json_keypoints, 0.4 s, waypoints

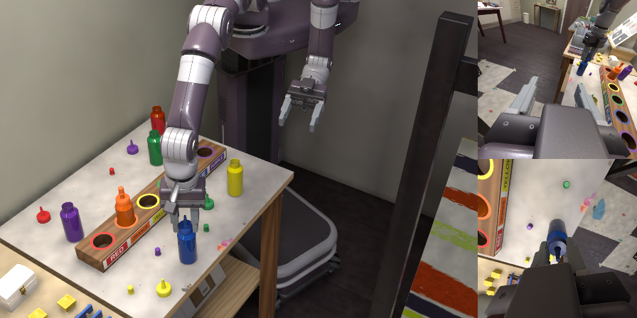R 393 -619 114, 0 0 -100, 61 80 0, 32. L 347 -249 212, 52 -82 -26, -84 -54 1, 68. Base. Camera 1171 -1065 997, -62 48 -62, 61 79 0
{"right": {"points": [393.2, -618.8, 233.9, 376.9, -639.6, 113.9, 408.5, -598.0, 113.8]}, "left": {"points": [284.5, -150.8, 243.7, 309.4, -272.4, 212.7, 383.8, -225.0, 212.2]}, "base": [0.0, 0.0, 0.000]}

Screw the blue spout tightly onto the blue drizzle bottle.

{"right": {"points": [393.2, -591.6, 270.9, 385.8, -612.2, 151.0, 398.1, -571.9, 150.8]}, "left": {"points": [284.8, -151.0, 243.6, 309.7, -272.5, 212.6, 384.1, -225.1, 212.0]}, "base": [0.0, 0.1, 0.000]}
